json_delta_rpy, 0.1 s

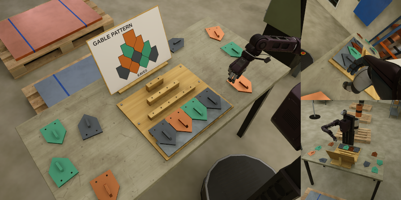R 397 15 106, 2 2 -100, -22 97 2, 25, tips 13 20 104, 20 58 105, 5 58 105, -8 34 55, -18 33 50. Base. Camera -175 709 1055, 54 -22 -81, -41 -91 -2

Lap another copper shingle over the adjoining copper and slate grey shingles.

{"arm": {"position": {"x": 3.4, "y": -20.9, "z": -6.0}, "rotation": {"roll": -0.1, "pitch": 0.0, "yaw": -0.6}}}
